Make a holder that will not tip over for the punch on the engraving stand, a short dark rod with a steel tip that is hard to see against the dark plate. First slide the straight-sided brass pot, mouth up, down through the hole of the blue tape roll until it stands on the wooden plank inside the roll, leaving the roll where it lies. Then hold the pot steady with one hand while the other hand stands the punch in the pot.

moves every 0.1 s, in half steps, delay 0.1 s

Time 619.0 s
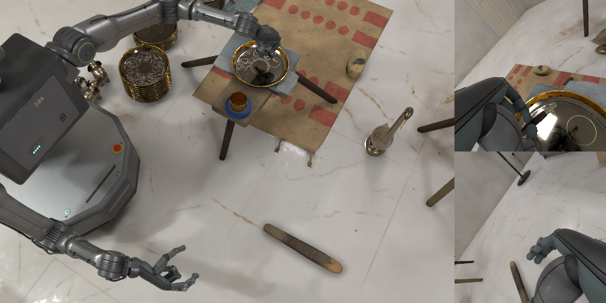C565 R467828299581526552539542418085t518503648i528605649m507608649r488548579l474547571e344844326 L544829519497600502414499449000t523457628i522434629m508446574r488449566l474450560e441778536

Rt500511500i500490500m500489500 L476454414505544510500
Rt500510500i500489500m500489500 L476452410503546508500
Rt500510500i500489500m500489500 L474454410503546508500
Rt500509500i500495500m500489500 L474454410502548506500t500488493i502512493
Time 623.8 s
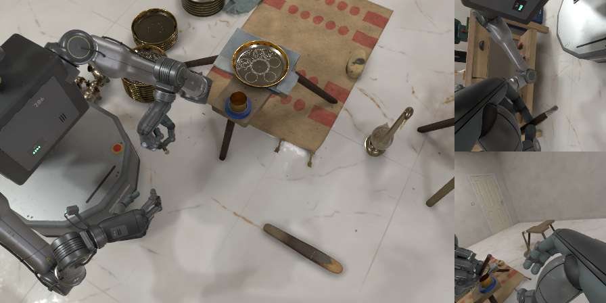C565 R439760338519558579597479492034t518530648i528582649m507582649r488548578l475547571e369815289 L449768377532576443590495543000t521457628i522434630m508446574r488449566l474450560e471795453

R466426554479466489500 L430480469487542487500
R466432552481468491500 L436480471487540489500
R471438546483470491500 L442482476487534491500
R475448540484476493500 L451484481489528491500
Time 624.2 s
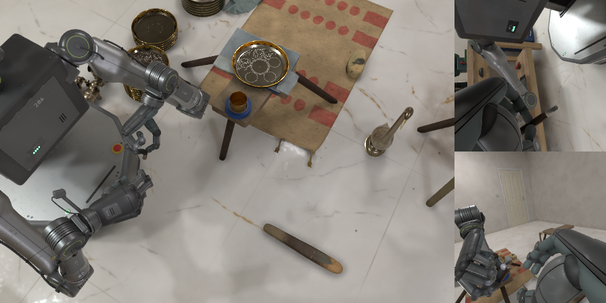C565 R433748347508567574595473514034t518530648i528582649m507582649r488548578l475547571e380802287 L437764371522568430597490520000t521457628i522434630m508446574r488449566l474450560e469797438

R480460529488482493500 L461488485490522493500
R485472521492488495500 L473490490494516496500
R491484511496492498500 L484494495
L492496497
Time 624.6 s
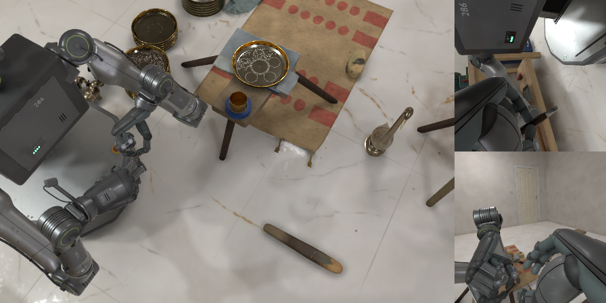C565 R430742352503571570592471526034t518530648i528582649m507582649r488548578l475547571e387793288 L431763368515564425599487509000t521457628i522434630m508446574r488449566l474450560e466797430

R498496502 L496496500500502500500i503513492
hold
hold
hold
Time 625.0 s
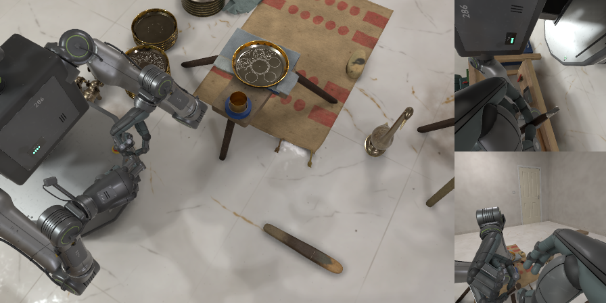C565 R429742352502572570592471527034t518530648i528582649m507582649r488548578l475547571e388792288 L430762367514564424599487507000t521457628i523434630m508446574r488449566l474450560e466797429

hold
hold
L498500502
hold
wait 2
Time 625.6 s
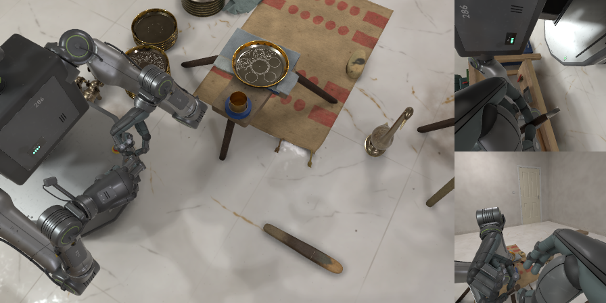C565 R429742352502572570592471527034t518530648i528582649m507582649r488548578l475547571e388792288 L430762367514564424599487507000t521457628i524434630m508446574r488449566l474450560e466797429

R498504504500502498500
R495510510
R491520517498506494500
R488528525499506492500
R490532527499506492500
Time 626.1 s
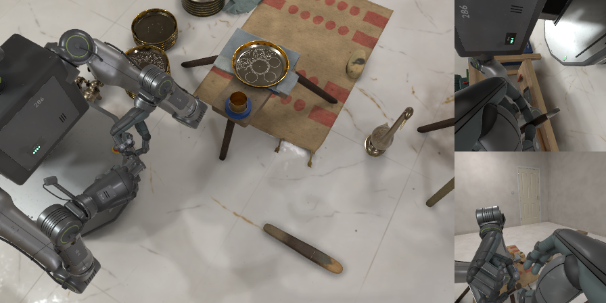C565 R429743353504572570592470526034t518530648i528582649m507582649r488548578l475547571e388794290 L430762368514564424599487507000t521457628i524434630m508446574r488449566l474450560e466798429

R494534530500506494500
R496530526500504496500
R498524524t500502500i500498500m500498500
R501516518i500499500m500499500
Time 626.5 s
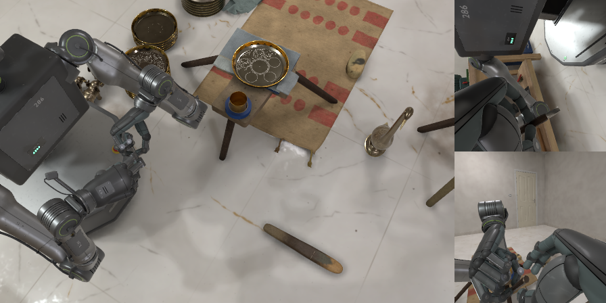C565 R428749358510571569591466522034t518530648i528582649m507582649r488548578l475547571e387803299 L430762368514564424599487507000t521457628i524434630m508446574r488449566l474450560e466798429

R501510514t500506499i500497499m500497499r500500499l500500499
Rt500502500i500498500m500498500r500500501l501500500
Rt500504499r500500499
R498500500t500499501i500501501m500500501r500500501l500500501
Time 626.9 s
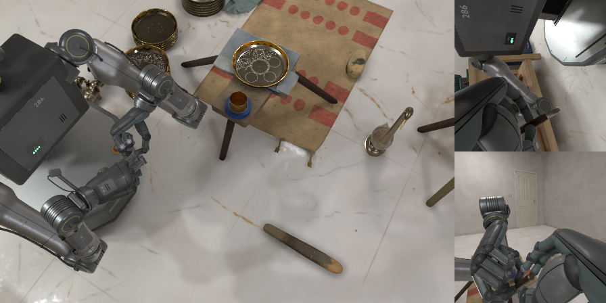C565 R429752361510571569591466522027t518534647i528579649m507579648r488548578l474547570e388806305 L430762368514564424599487507000t521457628i524434630m508446574r488449566l474450560e466798429

Rt500501500i500499500
Rt500505499i500497499m500497499r500500499l500500499 Lt502488494i501513491
Rt500502500i500496500m500497500r500500499l501500500
Rt500503500i500495500m500495500r500500499
Rt500497501m500496501r500500501l500500501
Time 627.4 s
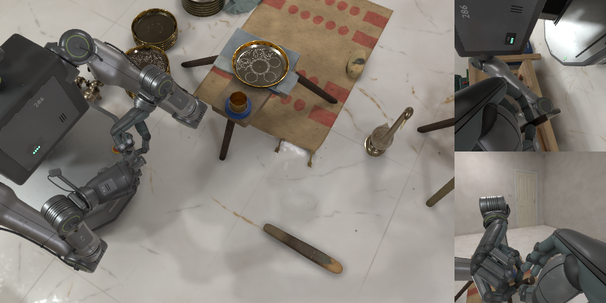C565 R429752361510571569591466522023t518537647i528577649m507577649r488548578l474547570e388806305 L430762368514564424599487507000t521456628i526434630m508446574r488449566l474450560e466798429

Ri500495500m500495500
Ri500495500m500494500
Ri500495500m500494500
Ri500495500m500494500
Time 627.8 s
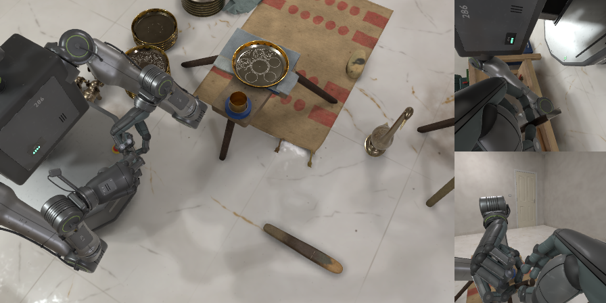C565 R429752360510571569591466522020t518535648i528572649m507572649r488548579l474547571e388806305 L430762368514564424599487507000t521457628i527435629m508446574r488449566l474450560e466798429

Ri500495500m500494500
Ri500495500m500494500 Lt503488494
Ri500494500
Rt500507499i500498499m500498499r500500499l501500499
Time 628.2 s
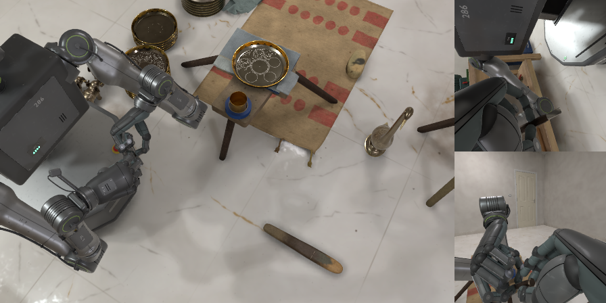C565 R429752360510571569591466522013t518534648i528566649m507564650r488548579l474547571e388806305 L430762368514564424599487507000t521457628i527435629m508446574r488449566l474450560e466798429

Rt501513497i499496498m500496497r500500497l501500497
Rt501518495i498495497m499494496r500500496
Rt501512497i499496499l501500497
Rm499492496r500500496l501501497
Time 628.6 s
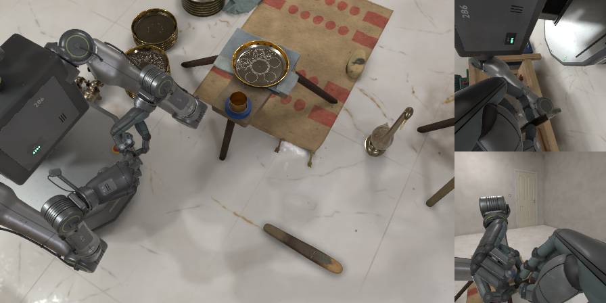C565 R429752361510571569591466522004t519540647i527560648m508563649r488548576l475547569e388806305 L430762368514564424599487507000t522457628i527435629m508446574r488449566l474450560e466798429

Rm500491496l501501497
Rt500511497i500498499r500500497l500501497
Rm500491496r500501497l500500497
Lt504488494i498513491
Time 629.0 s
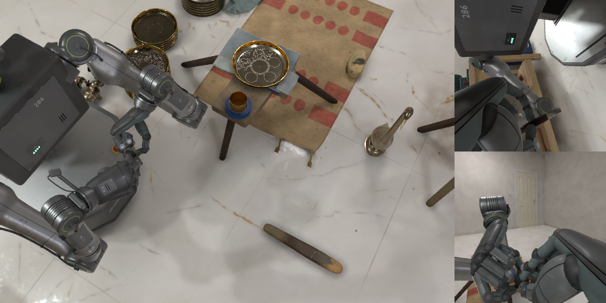C565 R429752361510571569591466522002t519540647i527558647m508562649r488548573l475548565e388806305 L430762368514564424599487507000t522457628i527435629m508446574r488449566l474450560e466798429

Rt499512497m499490496r500501497l500501497
Rm498489495r500501497 L498500500t503491496i499512492
Ri499497499 Lt501497499i503506497
Rr499501498l500501499 L500498500t499500500i505501499
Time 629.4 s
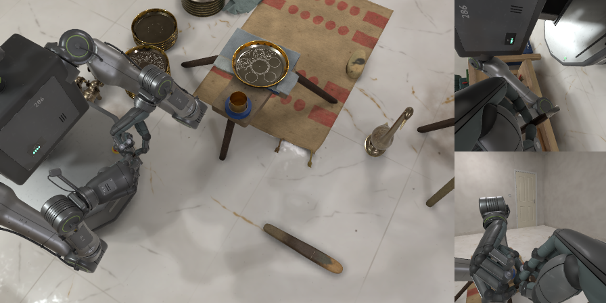C565 R429752360510571569591466522001t519542647i527558647m508563650r489549569l474549562e388806305 L430763368514564424599487507000t522457628i522433630m508446574r488449566l474450560e466798429

Lt499501500i503500500
Li502499500
Rt498512496r500502499 Lt500502500
Lt500504500i500495500m500501503r500501502l500501502
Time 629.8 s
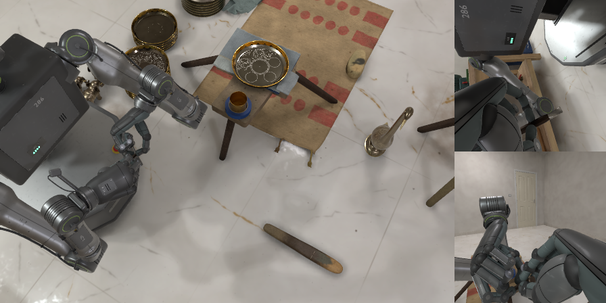C565 R429752361510571569591466522001t519541648i527557647m507562650r488549567l474550561e388806305 L430763368514564424599487507000t522458628i527433630m508446574r488449566l474450560e466798429

Lt499507500i497491499m500501506
Lt499509502i495487499m500501507r500502507l501502506
Lt499507501i495491499m500500507r500501505l501501504
Lt499503500i497496500m500500507r500501503l501502506
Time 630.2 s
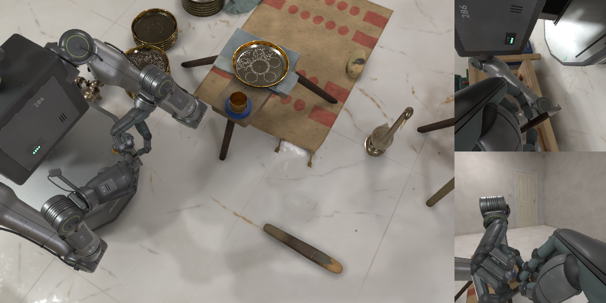C565 R429752361510571569591466522000t519542648i527557647m507562650r488551567l474550561e388806305 L430763368514564424599487507011t521464628i525424629m508447580r488450569l474452563e466798429

Li498500500m500501506r500502504l501501505
Lm500501504r500502504
L498496504i499501500
L497492508m500500501r500500502l500500501
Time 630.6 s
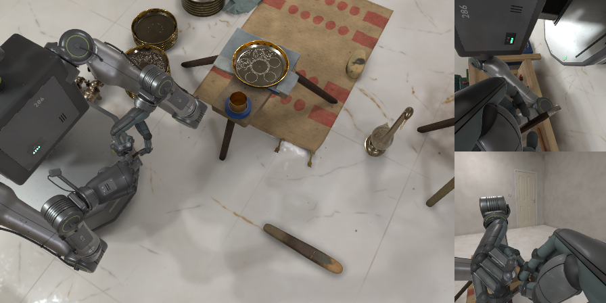C565 R429752361510571569591466522000t519542648i527557647m507562650r488551567l474550561e388806305 L430763368514564424599487507016t521467628i521420629m508448587r488452575l475454569e466798429

L495486516r500499502l500500501
Rt497511496m500489494 L494480522
L494472532500498500500
L495466538500496502500
